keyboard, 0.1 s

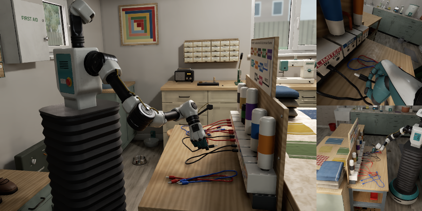R 223 502 1215, 39 92 5, -10 10 -99, 0, tips 18 37 107, 19 53 108, 6 46 62, -11 43 55, -22 42 50. Base. Camera 593, -1 22 98, 100 4 0

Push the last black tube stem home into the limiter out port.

> d14 f5 s8 thumb 0 1 -1 index 0 -1 -1
